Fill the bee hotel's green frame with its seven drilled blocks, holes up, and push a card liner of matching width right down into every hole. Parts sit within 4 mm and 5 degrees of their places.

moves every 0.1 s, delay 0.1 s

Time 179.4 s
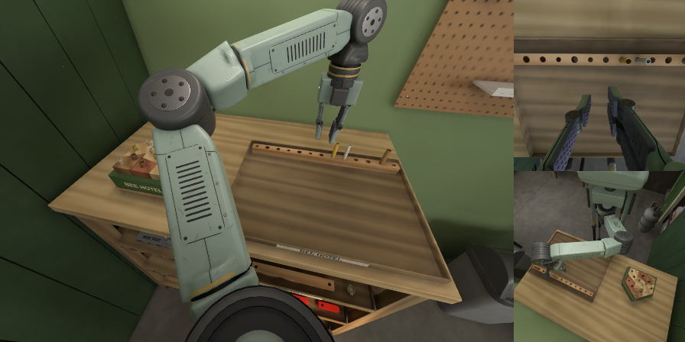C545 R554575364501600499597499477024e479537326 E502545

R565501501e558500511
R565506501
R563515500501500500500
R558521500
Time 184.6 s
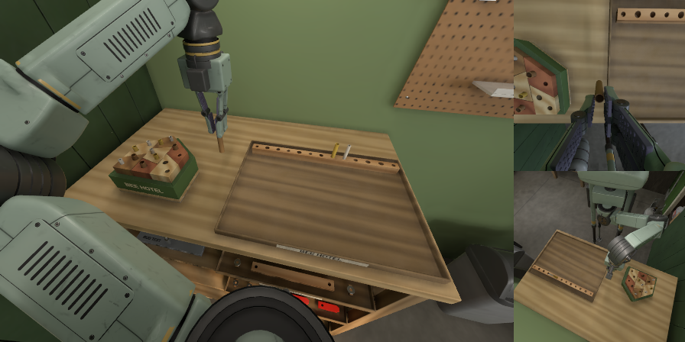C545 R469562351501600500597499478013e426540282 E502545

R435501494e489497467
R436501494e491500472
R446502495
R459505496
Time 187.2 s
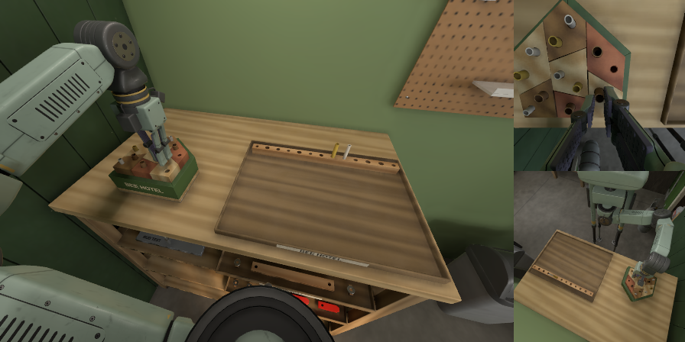C545 R437583349501600500597499478013e416550266 E502545

hold
R500501500
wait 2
R500500500500500500510
R500500500500500500505
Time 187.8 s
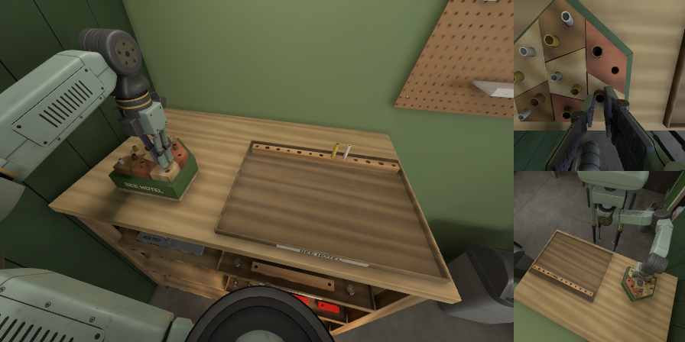C545 R437584349501600500597499478013e416551266 E502545

hold
hold
R500498500
R500495500
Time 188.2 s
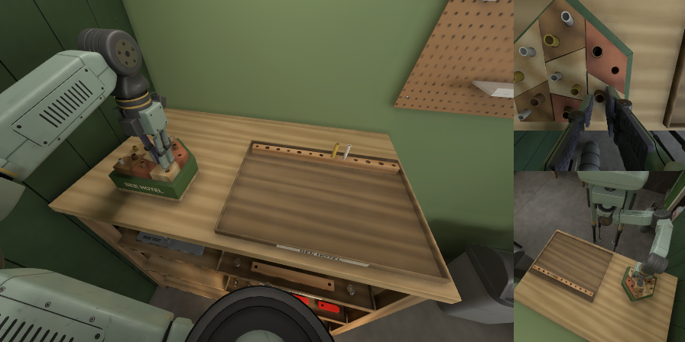C545 R437584349501600500597499478018e416550266 E502545

R504487500
R510479501
R523479504
R538486508
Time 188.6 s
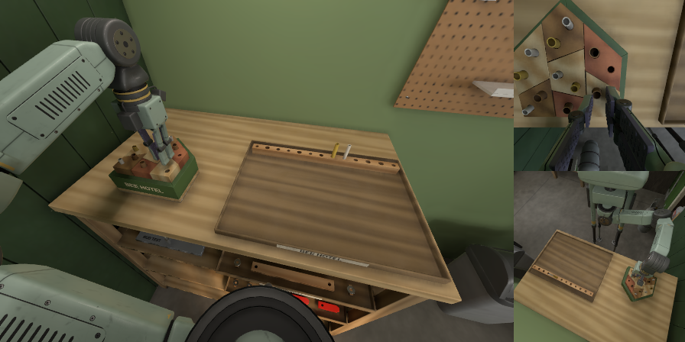C545 R439578349501600500597499478019e418546268 E502545

R551494510500500500504
R559498511
R562499512
R563500512
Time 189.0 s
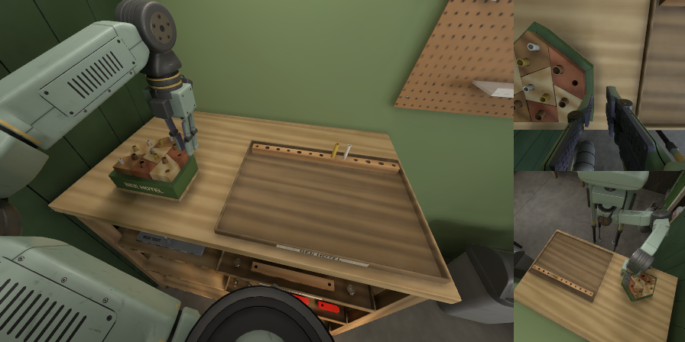C545 R461575353500600500597500478023e423542278 E502545

R564500512
R565500512
R563499512
R563499512e529497540
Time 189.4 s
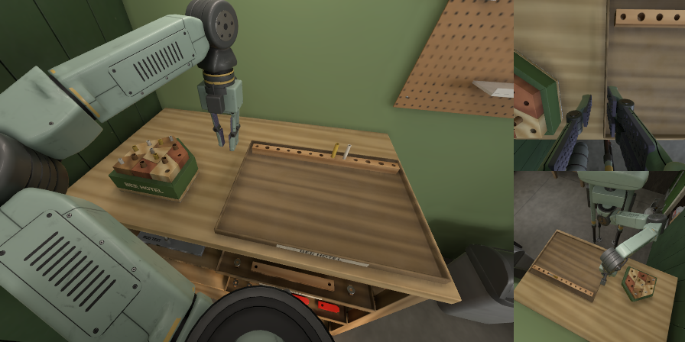C545 R487575358500600500597500478022e433536292 E502545

R564500512e531505545
R564500512e535503542
R563500512
R564499512
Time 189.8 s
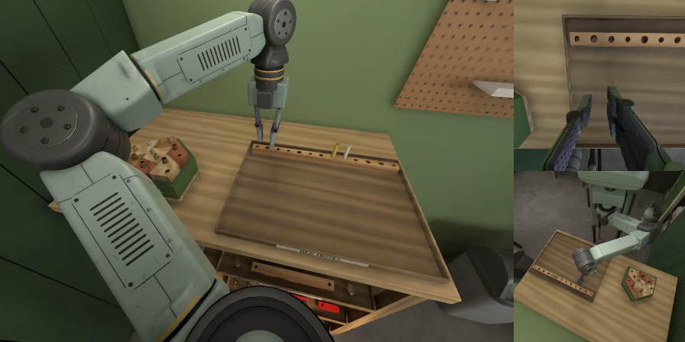C545 R513575363500600499598499478022e448536309 E502545

R564500512e546507538
R562502512e547512536
R561508512
R562516511
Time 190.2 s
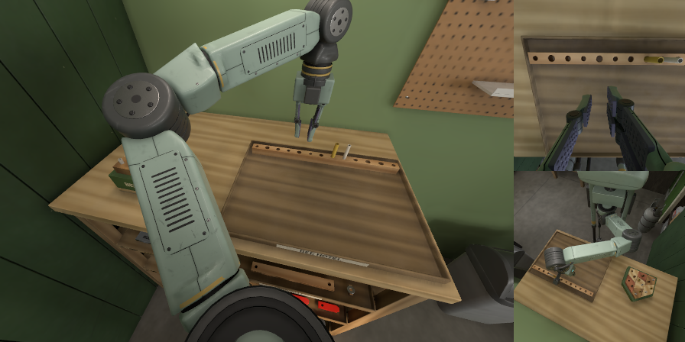C545 R539575368501600499597499478022e468538323 E502545

R556521510
R543521509
R529515507
R515507503
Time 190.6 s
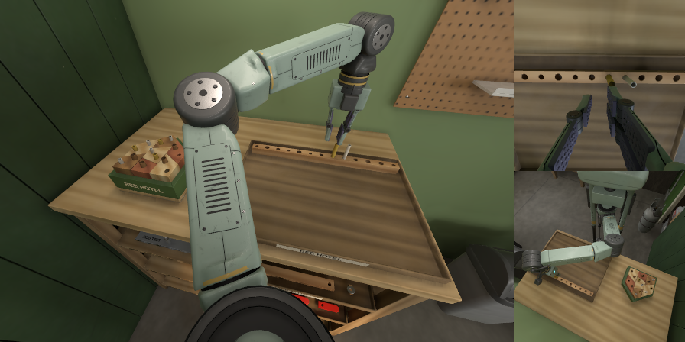C545 R560583371500600499597499478023e484541330 E502545

R506502502
R502500501500500500500
hold
R500500500
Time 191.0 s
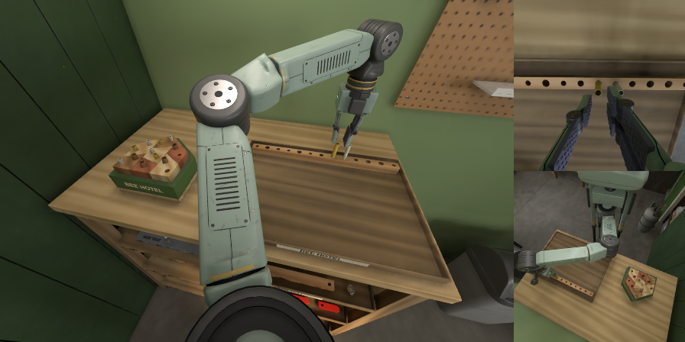C545 R563584372500600499597499478022e486542330 E502545

hold
R499502500
R499506500
R498510501
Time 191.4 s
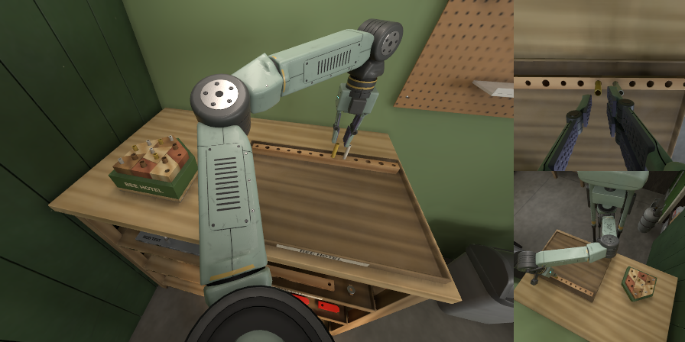C545 R563585372500600499597499478023e485542330 E502545

R499513501
R500511500
R500507499
R500503500500500500487
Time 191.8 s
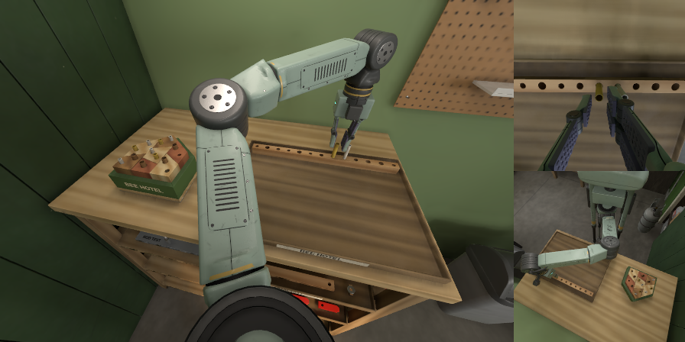C545 R563589372500600499597499478022e484544331 E502545

hold
hold
hold
hold
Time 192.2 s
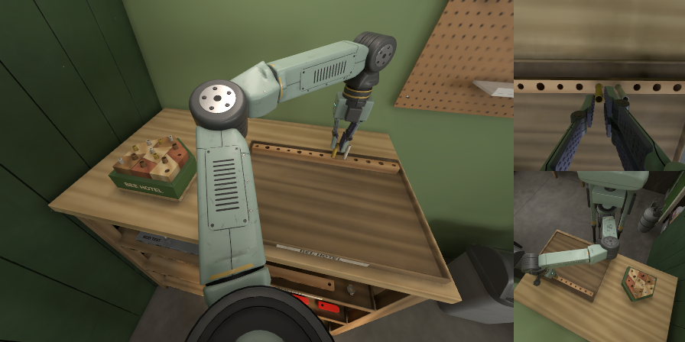C545 R563590372500600499597499478012e484544331 E502545

hold
R500498500500500500497
R500496500
R500489500
R500479500
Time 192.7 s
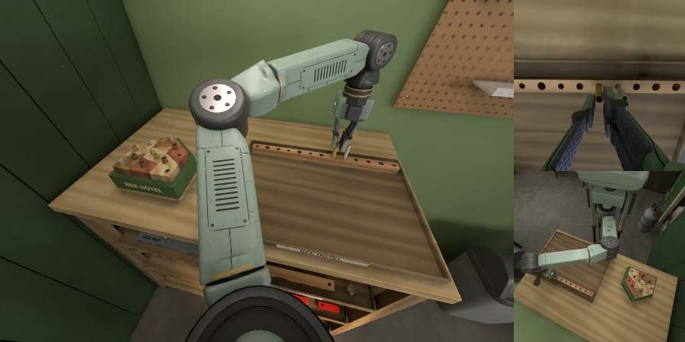C545 R563588372500600499598499478012e484543331 E502545

R496468499
R491460498
R479457495
R465457490
